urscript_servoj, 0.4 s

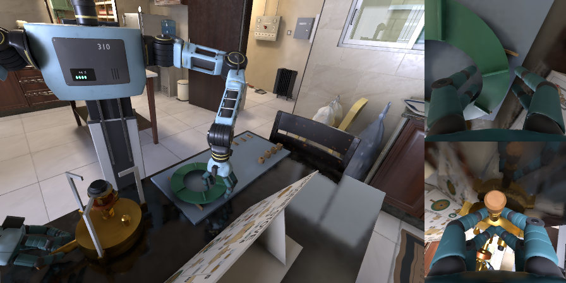R joints 44 42 -64 70 -64 63 -27, 494 -131 818, -5 78 -63, -88 -33 -34, 14, tips 18 -16 130, 19 14 130, -19 5 130, -19 -5 130. L joints 79 65 -112 101 -105 59 78, 433 334 796, 3 2 -100, 80 60 4, 61, tips 19 39 131, 19 -38 131, -19 -39 131, -19 39 131. Torso joints 724. Base. Camera 892 78 1302, -78 37 -51, 40 92 5
servoj([0.7749, 0.7305, -1.1243, 1.2188, -1.1139, 1.0951, -0.4765]) # right
rq_move(222) # right
set_thumb([0.018, -0.016, 0.130]) # right
set_index([0.019, 0.014, 0.130]) # right
set_middle([-0.019, 0.005, 0.130]) # right
set_ring([-0.019, -0.005, 0.130]) # right
servoj([1.3778, 1.1358, -1.9526, 1.7561, -1.8251, 1.0310, 1.3670]) # left
rq_move(115) # left
set_thumb([0.019, 0.039, 0.131]) # left
set_index([0.019, -0.038, 0.131]) # left
set_middle([-0.019, -0.039, 0.131]) # left
set_ring([-0.019, 0.039, 0.131]) # left
set_torso([0.724])
set_base([0.000, 0.000, 0.0000])

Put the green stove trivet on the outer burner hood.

servoj([0.7755, 0.7303, -1.1246, 1.2188, -1.1141, 1.0960, -0.4766]) # right
rq_move(255) # right
set_thumb([0.018, -0.003, 0.125]) # right
set_index([0.021, -0.007, 0.120]) # right
set_middle([-0.019, -0.016, 0.118]) # right
set_ring([-0.019, 0.017, 0.118]) # right
servoj([1.3719, 1.1328, -1.9540, 1.7527, -1.8305, 1.0233, 1.3702]) # left
rq_move(135) # left
set_thumb([0.019, 0.034, 0.131]) # left
set_index([0.019, -0.033, 0.131]) # left
set_middle([-0.019, -0.034, 0.131]) # left
set_ring([-0.019, 0.034, 0.131]) # left
set_base([0.000, 0.000, -0.0002])
